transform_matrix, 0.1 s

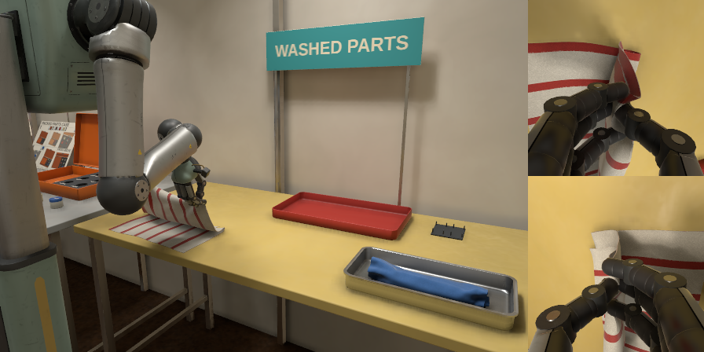R 359 -141 928, 35 -1 -94, -94 0 -35, 0, tips 0 -7 144, 23 -3 143, 0 9 149, -23 -4 143. L 374 141 929, 35 0 -94, 94 -1 35, 0, tips 0 8 145, 23 2 143, 0 -10 149, -23 6 143. Base. Camera -477 -919 1281, 82 52 -24, 53 -85 -2
right matrix: -0.006 -0.936 0.352 0.359 -1.000 0.002 -0.011 -0.141 0.010 -0.352 -0.936 0.928; gripper: 0.000; thumb: 0.000 -0.007 0.144; index: 0.023 -0.003 0.143; middle: 0.000 0.009 0.149; ring: -0.023 -0.004 0.143
left matrix: 0.008 0.936 0.351 0.374 1.000 -0.009 0.001 0.141 0.004 0.351 -0.936 0.929; gripper: 0.000; thumb: 0.000 0.008 0.145; index: 0.023 0.002 0.143; middle: 0.000 -0.010 0.149; ring: -0.023 0.006 0.143
base: 0.000 0.000 0.000

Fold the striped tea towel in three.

right matrix: 0.003 -0.945 0.328 0.328 -1.000 -0.003 -0.001 -0.140 0.002 -0.328 -0.945 0.901; thumb: 0.000 0.007 0.137; middle: 0.000 -0.005 0.143; ring: -0.023 -0.005 0.142
left matrix: 0.008 0.946 0.324 0.345 1.000 -0.009 0.001 0.141 0.003 0.324 -0.946 0.902; thumb: 0.000 -0.007 0.137; middle: 0.000 0.006 0.142; ring: -0.023 0.007 0.143
